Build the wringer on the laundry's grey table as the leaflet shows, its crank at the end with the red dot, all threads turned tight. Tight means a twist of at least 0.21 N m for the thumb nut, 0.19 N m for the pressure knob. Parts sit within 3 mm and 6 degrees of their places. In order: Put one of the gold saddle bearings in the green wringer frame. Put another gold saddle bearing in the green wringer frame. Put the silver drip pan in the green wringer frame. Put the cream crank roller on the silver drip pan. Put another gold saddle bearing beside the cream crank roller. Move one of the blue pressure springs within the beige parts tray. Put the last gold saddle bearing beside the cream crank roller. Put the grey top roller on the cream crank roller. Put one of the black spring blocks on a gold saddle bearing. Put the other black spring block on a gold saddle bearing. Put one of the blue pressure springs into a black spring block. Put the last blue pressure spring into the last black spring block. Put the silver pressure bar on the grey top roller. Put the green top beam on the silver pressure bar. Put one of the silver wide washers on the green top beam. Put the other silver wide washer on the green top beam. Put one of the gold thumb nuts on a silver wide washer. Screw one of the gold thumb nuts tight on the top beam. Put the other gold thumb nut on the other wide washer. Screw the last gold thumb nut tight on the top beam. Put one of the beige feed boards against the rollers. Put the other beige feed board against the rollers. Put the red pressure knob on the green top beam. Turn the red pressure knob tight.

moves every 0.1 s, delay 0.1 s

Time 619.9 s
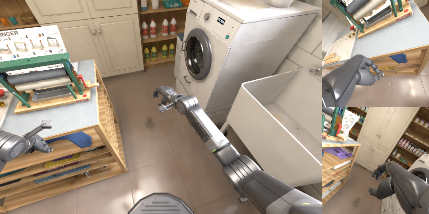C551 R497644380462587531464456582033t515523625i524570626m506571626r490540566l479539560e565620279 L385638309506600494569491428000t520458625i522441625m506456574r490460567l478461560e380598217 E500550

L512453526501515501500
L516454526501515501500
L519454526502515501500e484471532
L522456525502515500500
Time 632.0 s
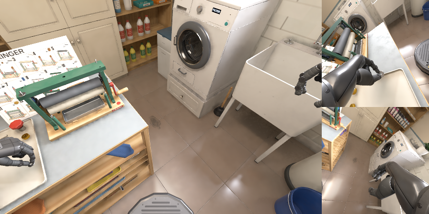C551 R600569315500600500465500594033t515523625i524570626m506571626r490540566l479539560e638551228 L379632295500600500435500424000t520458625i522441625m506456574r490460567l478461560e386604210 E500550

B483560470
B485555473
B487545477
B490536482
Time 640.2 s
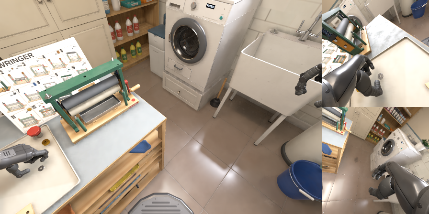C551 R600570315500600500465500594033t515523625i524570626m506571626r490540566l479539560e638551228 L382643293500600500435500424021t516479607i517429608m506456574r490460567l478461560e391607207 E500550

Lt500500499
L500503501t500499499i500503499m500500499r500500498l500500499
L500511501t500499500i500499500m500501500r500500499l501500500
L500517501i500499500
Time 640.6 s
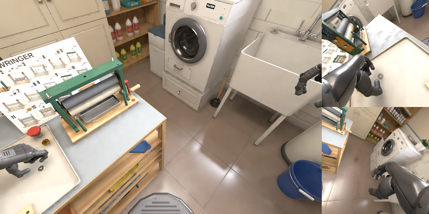C551 R600570315500600500465500594033t515523625i524570626m506571626r490540566l479539560e638551228 L382643293500600500435500424020t516478606i517430607m506456574r490460566l478461560e391607207 E500550

L500519501m500500501r500500501
L500515501
hold
hold
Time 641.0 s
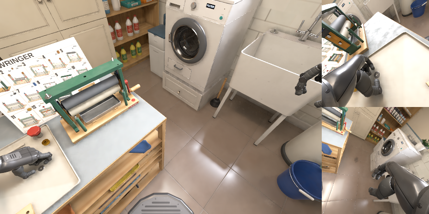C551 R600570315500600500465500594033t515523625i524570626m506571626r490540566l479539560e638551228 L383650294500600500435500424018t516477607i517429607m506457575r490460566l479461560e392609207 E500550

hold
Lt501495500i500505500
hold
hold
Li500505500
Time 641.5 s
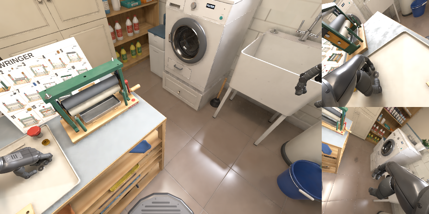C551 R600570315500600500465500594033t515523625i524570626m506571626r490540566l479539560e638551228 L383650293500600500435500424013t517473607i517433607m506456575r490460566l479461560e392609207 E500550

Lt500499500
Lt500498500i500505500
Lt500497500i500505500
Lt500496500i500505500
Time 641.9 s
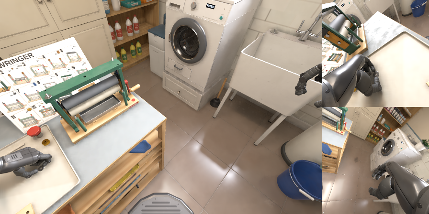C551 R600570315500600500465500594033t515523625i524570626m506571626r490540566l479539560e638551228 L383650293500600500435500424009t517471607i518438608m506456575r490460566l479461560e392609207 E500550

Lt500501500i500501500
Lt501498498i501503498m500500498r500500498l500500499
Lt501497497m500500497r500500497l500500497
Lt501495498i501504498m500500497
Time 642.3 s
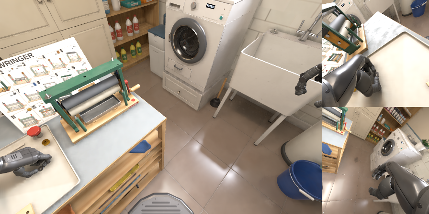C551 R600570315500600500465500594033t515523625i524570626m506571626r490540566l479539560e638551228 L383650293500600500435500424007t518470607i518439608m506456574r490460565l479461559e392609207 E500550

Lt500496498m500500497r500500497l500500497
Lm500500497r500500497l500500498
Lm500500497r500500497l500500498
Lm500500497r500500497l500499498
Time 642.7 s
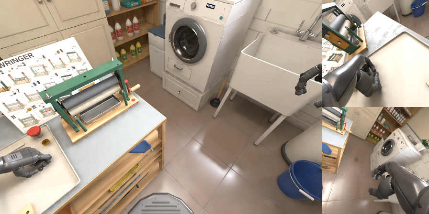C551 R600570315500600500465500594033t515523625i524570626m506571626r490540566l479539560e638551228 L383650293500600500435500424007t518469607i518439608m506456570r490460562l479461556e392609207 E500550

hold
Lm500500497r500499498l500499498
L500498501
L500495501
L499492501t499497498m500499499r499499499l500499499
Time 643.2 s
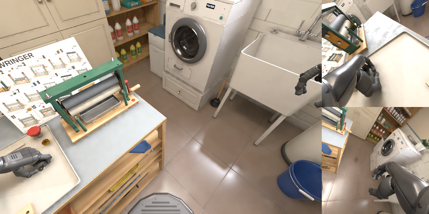C551 R600570315500600500465500594033t515523625i524570626m506571626r490540566l479539560e638551228 L383650293500600500435500424007t518469607i518439608m506456566r490459559l478459553e392609207 E500550

L499490501
L500489501
L500489501
L500493501
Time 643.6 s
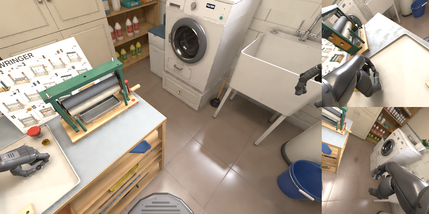C551 R600569315500600500465500594033t515523625i524570626m506571626r490540566l479539560e638551228 L383646293500600500435500424007t518469607i518438608m506455565r490458558l478458552e391607207 E500550

hold
hold
hold
Le506507503
Le511514507
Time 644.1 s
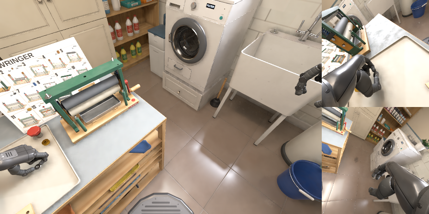C551 R600570315500600500465500594033t515523625i524570626m506571626r490540566l479539560e638551228 L383645293500600500435500424007t518469607i518438608m506455565r490458558l478458552e391607207 E500550

L500499501e515518510
L500487501e507510509
L501470502
L504455507499499500500
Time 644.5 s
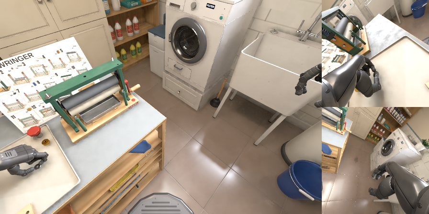C551 R600569315500600500466500594033t515523625i524570626m506571626r490540566l479539560e638551228 L383643293500600500435500424007t518469607i518438608m506455565r490458558l478458552e395612210 E500550

L509448515499497500500
L514447523500495500500
L517448528500495500500
L519450530500494500500
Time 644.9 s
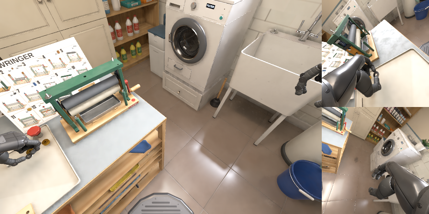C551 R600569315500600500465500594033t515523625i524570626m506571626r490540566l479539560e638551228 L386624298500600500438500422007t518469607i518438608m506455565r490458558l478458552e388608216 E500550

L520449532500494500500
L521451533500493500500
L521452534500494500500
L523454536500493499500e478465541
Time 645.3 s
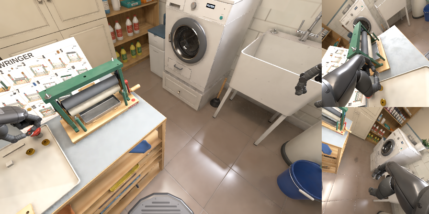C551 R600569315500600500465500594033t515523625i524570626m506571626r490540566l479539560e638551228 L393605310499600500444499417007t518469607i518438608m506455565r490458558l478458552e378600229 E500550

L523455537501493499500e482463542
L523460537501493499500e484460538
L521467534501493500500e488459533
L520471532501493500500
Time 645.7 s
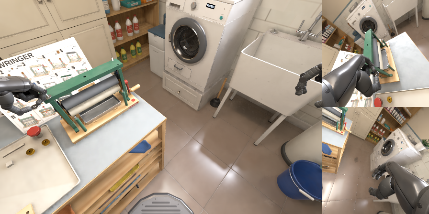C551 R600569315500600500465500594033t515523625i524570626m506571626r490540566l479539560e638551228 L403586325499600499453499412007t518469607i518438608m506455565r490458558l478458552e369580247 E500550

L520473532501494500500
L520476533501494499500
L523478536501494499500
L526479541500492500500
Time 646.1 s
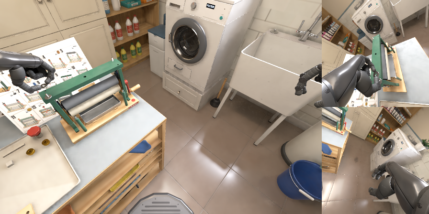C551 R600570315500600500465500594033t515523625i524570626m506571626r490540566l479539560e638551228 L410577336499600500460499408007t518469607i518438608m506455565r490458558l478458552e370574260 E500550

L530480546500491500500
L533484550501490501500
L534490551501490501500
L534498552501490501500
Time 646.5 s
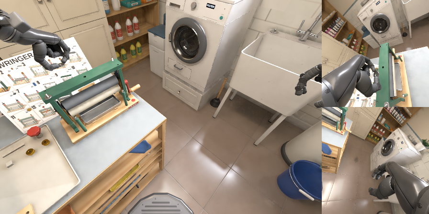C551 R600570315500600500466500594033t515523625i524570626m506571626r490540566l479539560e638551227 L421570352499600499471499404007t518469607i518438608m506455565r490458558l478458552e382573282 E500550

L533506551501490500500
L532514550501490500500
L531520549501490500500
L530526547501490501500
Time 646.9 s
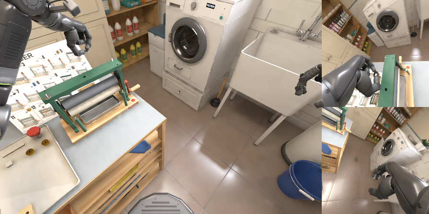C551 R600570315500600500465500594033t515523625i524570626m506571626r490540566l479539560e638551227 L434571372499600499484499401007t518469607i518438608m506455565r490458558l478458552e396570298 E500550

L527530542501492501500
L520534531501494500500
L511531519501496500500
L504521508
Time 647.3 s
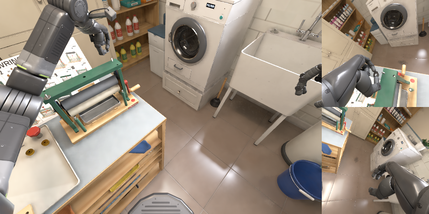C551 R600570315500600500465500594033t515523625i524570626m506571626r490540566l479539560e638551227 L445581389498600499495499400007t518469607i518438608m506455565r490458558l478458552e410571306 E500550

L500508501
hold
hold
hold
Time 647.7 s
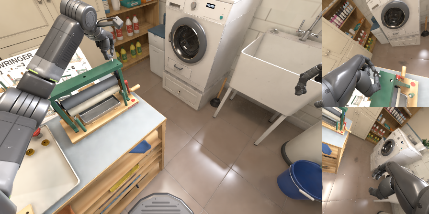C551 R600570315500600500465500594033t515523625i524570626m506571626r490540566l479539560e638551227 L446587391498600499497499400007t518469607i518438608m506455565r490458558l478458552e412574306 E500550

hold
hold
L497499498
hold
hold
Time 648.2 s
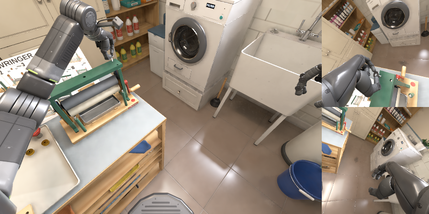C551 R600570315500600500466500594033t515523625i524570626m506571626r490540566l479539560e638551227 L446587391498600499497499400007t518469607i518438608m506455565r490458558l478458552e411574306 E500550

hold
L500501499500500499500
L500502499501500498500
L500503498
L499502498501500498500
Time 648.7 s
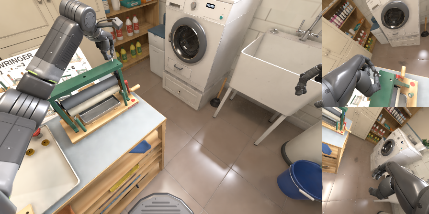C551 R600570315500600500465500594033t515523625i524570626m506571626r490540566l479539560e638551227 L446587391499600500497500400007t518469607i518438608m506455565r490458558l478458552e411574305 E500550

L499501499t500497499i501506497r500499499
hold
hold
L499500499
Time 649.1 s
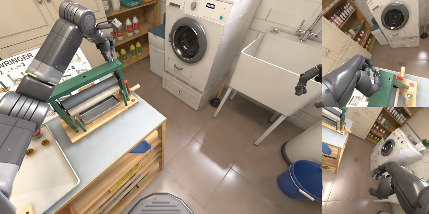C551 R600570315500600500465500594033t515523625i524570626m506571626r490540566l479539560e638551227 L446588390500600501497501400007t518470607i518439608m506455565r490458557l478458552e411575305 E500550

L499501499
L499502499
L499502499
L499502499
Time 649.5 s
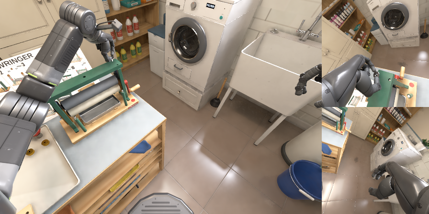C551 R600570315500600500465500594033t515523625i524570626m506571626r490540566l479539560e638551227 L446589390500600501497501400007t518470608i519439608m506455565r490458557l478458552e410576305 E500550

L499503499
hold
hold
hold
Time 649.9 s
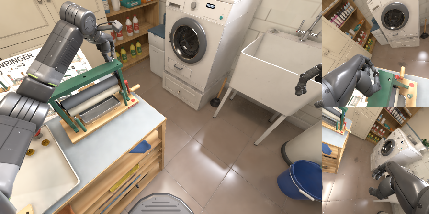C551 R600570315500600500465500594033t515523625i524570626m506571626r490540566l479539560e638551227 L446589390500600501497501400007t518470608i519439608m506455565r490458557l478458552e410576304 E500550

hold
hold
L499501499
L499504499
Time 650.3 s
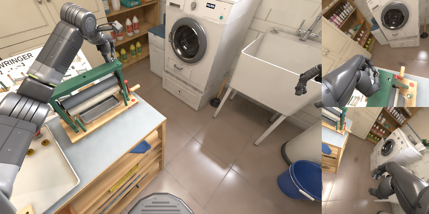C551 R600570315500600500465500594033t515523625i524570626m506571626r490540566l479539560e638551227 L446590390500600500497500400007t517470608i519439608m506455565r490458557l478458552e410576304 E500550

L499506499
L499506499
hold
L499501499
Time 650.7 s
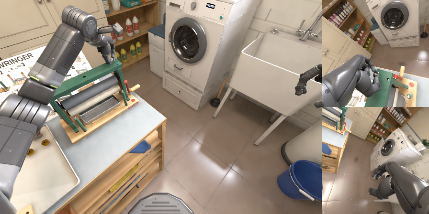C551 R600570315500600500465500594033t515523625i524570626m506571626r490540566l479539560e638551227 L446592390500600500497500400007t517470608i519439608m506455565r490458557l478458552e410577304 E500550

hold
hold
Lt500498498i500502499
Lt500499500i500501500
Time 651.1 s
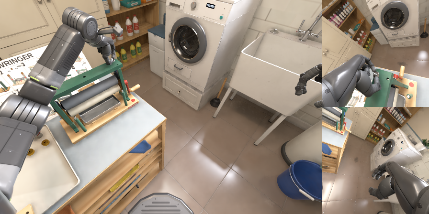C551 R600570315500600500465500594033t515523625i524570626m506571626r490540566l479539560e638551227 L446592390500600500497501400007t517470608i519439608m506455565r490458557l478458552e410578304 E500550

Lt500501500i500499500
Lt500502500i500498500
Lt500503500i500497500
Lt500505500i499493500m500501504r500500502l501502502
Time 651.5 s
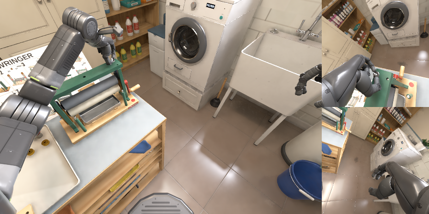C551 R600570315500600500465500594033t515523625i524570626m506571626r490540566l479539560e638551227 L446592390500600500497500400009t517471608i518438608m506455565r490458557l478458552e410578304 E500550

Lm500500506r501503504l500501503
L499499499499500500500t500502499m500501507r500502506l501502505
Lm500500505r500500504
Lm500500503r500500504l501501504
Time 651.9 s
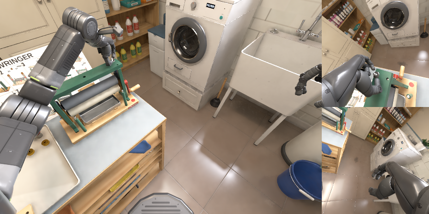C551 R600570315500600500465500594033t515523625i524570626m506571626r490540566l479539560e638551227 L446592390500600500497500400016t518475607i517432608m506456571r490460562l479460556e411577304 E500550

Lm500500502l500500502
Lr500500502l500500502
Lr500500502
Lr500500501
hold
L498498499
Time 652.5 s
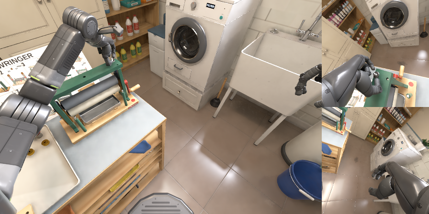C551 R600570315500600500465500594033t515523625i524570626m506571626r490540566l479539560e638551227 L446592390500600500497500400016t518475607i517431608m506456574r490460566l479461560e411577304 E500550

L498492499
L499484499
L499480500
L499481500
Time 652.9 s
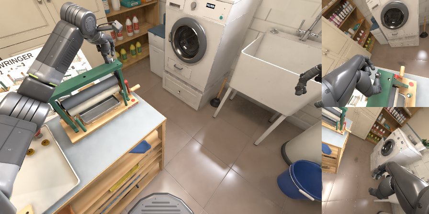C551 R600570315500600500465500594033t515523625i524570626m506571626r490540566l479539560e638551227 L446588390500600500497500400016t518475607i517431608m506456574r490460566l479461560e411575305 E500550

L498488499
L499494499
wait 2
Lt500500501i499499502m500500501
Lt500505509i499492511m499499512
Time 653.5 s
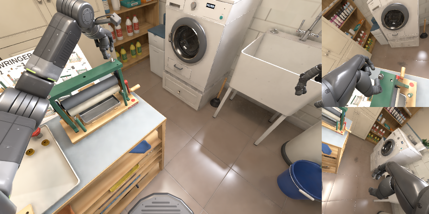C551 R600570315500600500465500594033t515523625i524570626m506571626r490540566l479539560e638551227 L446585390500600499497500400016t518475607i517431608m506456574r490460566l479461560e411573306 E500550

Lt502517516i501478517m498490532
Lt498530515i503469513m499462546
Lt498530507i505476505m501441537
Lt499519501i506489500m502456519
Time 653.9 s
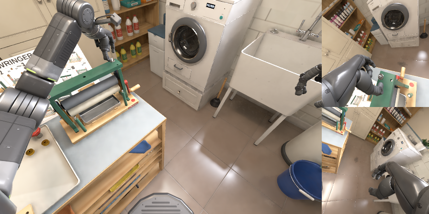C551 R600570315500600500465500594033t515523625i524570626m506571626r490540566l479539560e638551227 L446585390500600500497500400063t517498624i518403625m504435617r490460566l479461560e411573306 E500550

Lt499508499i504496500m502474502
Lt499503500i503496500m500489500
Lt498502500
Lm500496500
